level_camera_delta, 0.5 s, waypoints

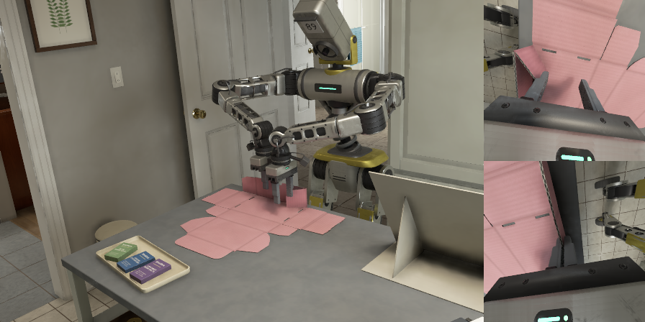R 36 649 1666, 0 100 0, 67 0 75, 3. L 86 638 1520, 0 100 0, -67 0 -74, 60. Base. Camera 1561, -3 31 95, 100 9 0

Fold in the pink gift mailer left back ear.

R500502499500501500497 L492503413510500511441 B500500500
